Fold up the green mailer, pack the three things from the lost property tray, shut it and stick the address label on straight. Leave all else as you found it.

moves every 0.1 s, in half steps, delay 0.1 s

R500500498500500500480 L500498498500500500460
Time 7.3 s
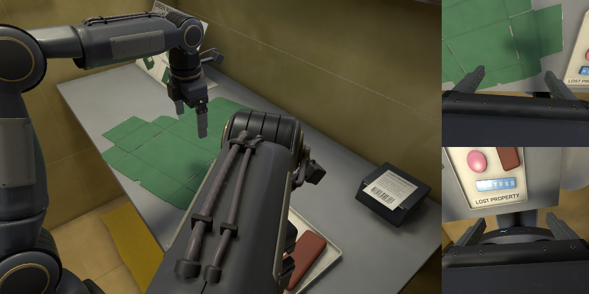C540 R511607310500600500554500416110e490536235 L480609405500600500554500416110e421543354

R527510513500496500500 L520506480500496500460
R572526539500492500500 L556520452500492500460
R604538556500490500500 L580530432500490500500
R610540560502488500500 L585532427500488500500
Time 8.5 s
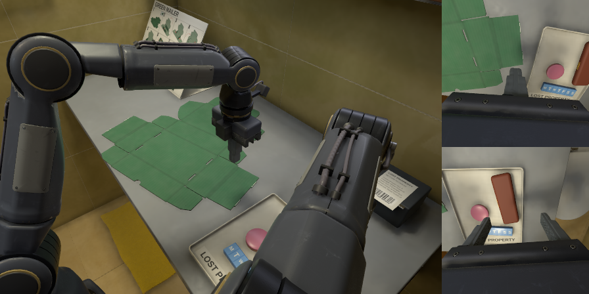C540 R546620330500600500566500424090e507550262 L507620382500600500565500424000e436546352

B500501500
B500507503
L498498498 B500517507
B499529511
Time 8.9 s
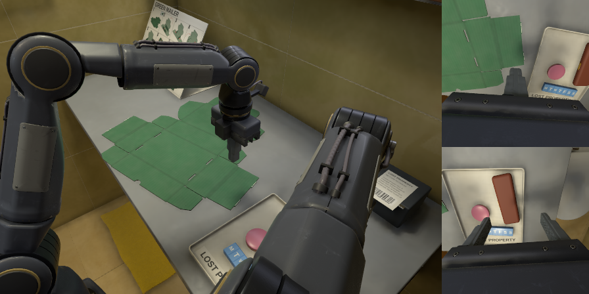C540 R545620332500600500566501425090e507550263 L506620384499600500566501425000e436546353

B499539515
B498548519
B498556523
B498561524
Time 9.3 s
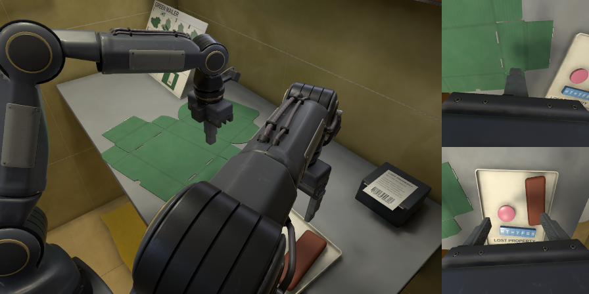C540 R531620352500600500569500428090e498550280 L489620402499600500569500428000e423546366

B497567526
B497567526
B497568527
B498564526
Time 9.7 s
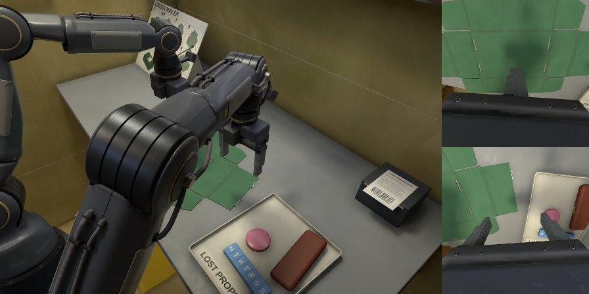C540 R507620383500600500575500434090e480550307 L462620430500600500575500434000e399546388

B498559524
B498553522
B498547519
B499537514
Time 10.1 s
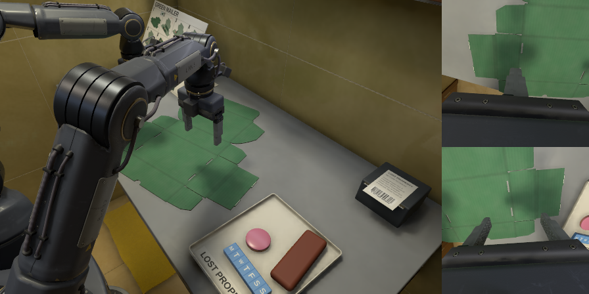C540 R484620408500600500579500439090e462550331 L436620452500600500579500439000e375546406

B499526510
B500514506
hold
hold
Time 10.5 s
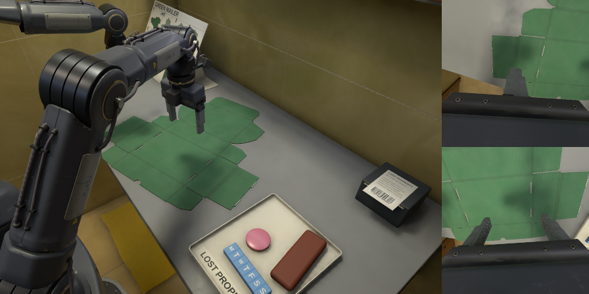C540 R475620417500600500581500441090e453550342 L425620460500600500581500441000e363546414

hold
hold
hold
hold
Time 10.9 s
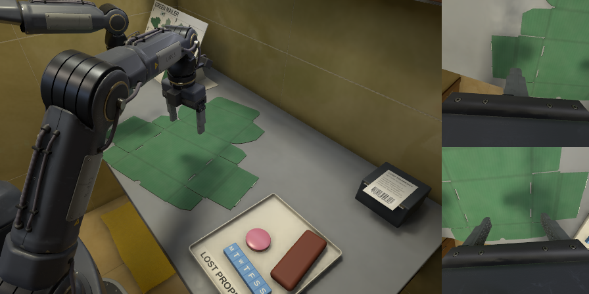C540 R475620417500600500581500441090e453550342 L426620459500600500581500441000e363546414

hold
R490538521 L510520521
R480576544 L522540544
R479594550500502500500 L527552556
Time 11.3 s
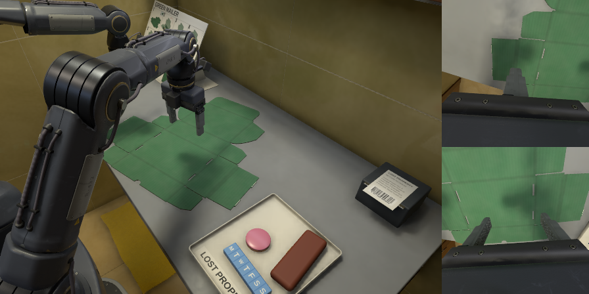C540 R474625420500600500581500441090e453551344 L427623462499600500581500441000e365547416

R482588540 L527548552
R488590523 L525544546
R495590511 L522544542502502498500
R500568502 L517544533
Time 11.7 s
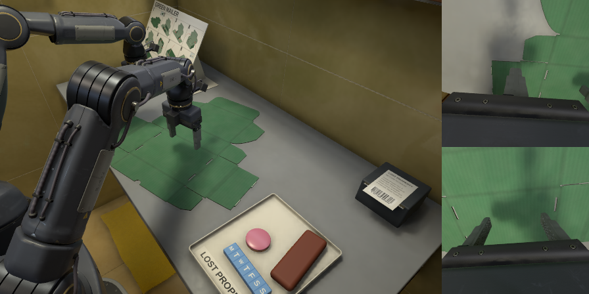C540 R471645428500600500580500440090e453559355 L433633474500600500581500441000e374555424

R500544498 L512546521
R500530496 L505550512
R500528496 L503554506
R500530496 L502538502
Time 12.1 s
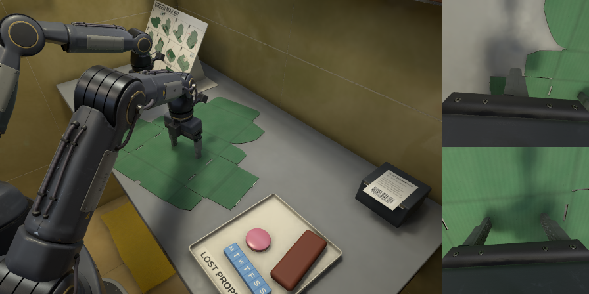C540 R471653428501600501580500440090e454563358 L435644478500600500580500440000e378561428

L502514500
hold
hold
hold
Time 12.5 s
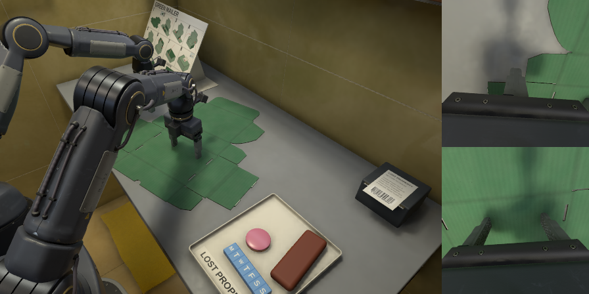C540 R471653428501600501580500440090e454563358 L435647478500600500580500440000e380563430

hold
L500496498
L500494498
hold
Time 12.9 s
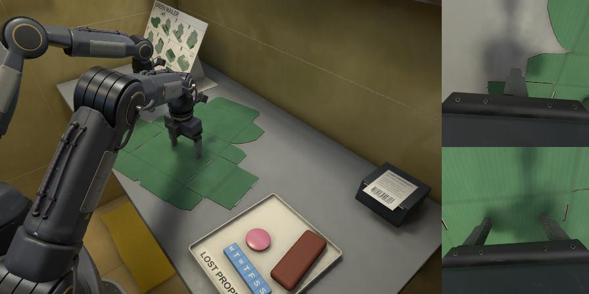C540 R471653428500600501580500440090e454563358 L435647478500600500580500440000e379563430

hold
hold
L504518498
L508534495
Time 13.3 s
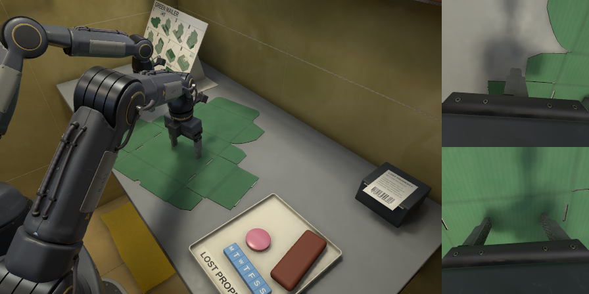C540 R471653428500600501580500440090e454563358 L435647478500600500580500440000e379563429

L509532493
L511518493
L511508491
L513500489
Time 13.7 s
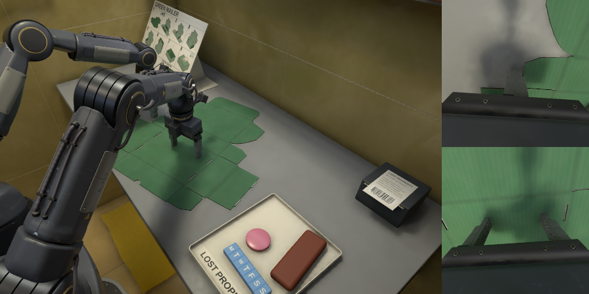C540 R471653428500600501580500440090e454563358 L437653477500600500580500440000e381565430

L509490491
L506482495
L507472493
L511462491
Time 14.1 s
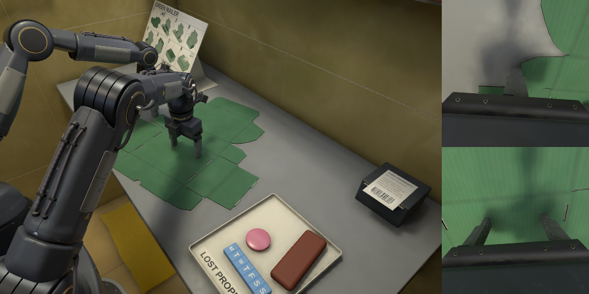C540 R471653428500600501580500440090e454563358 L438651476500600501580500441000e382565430

L519454484
L520456482
L506478495495502494500
L485506509491502489500
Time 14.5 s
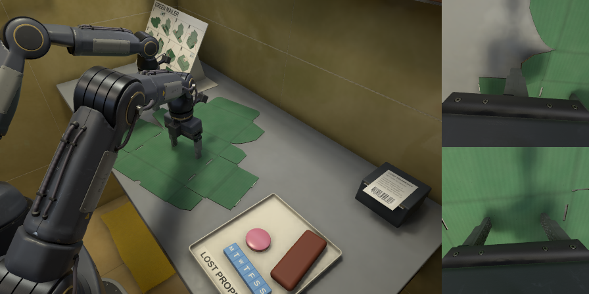C540 R471653428500600501580500440090e454563358 L441642474500600500580500440000e382562427

L474540519489500485500
L481554514488500483500
L504538496489500485500
L523506484493500489500
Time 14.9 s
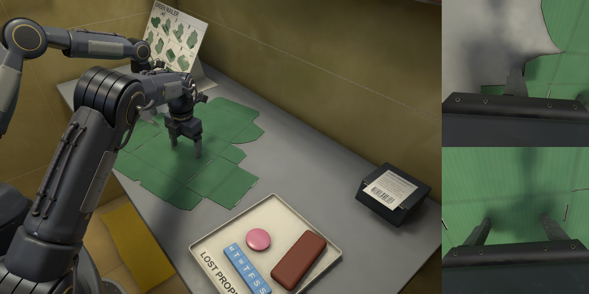C540 R471653428500600501580500440090e454563358 L437651477511599492579487440000e377565432

R500530496 L528476477495500492500
L530456477493500493500
L541450468493500493500
L550458461495500492500
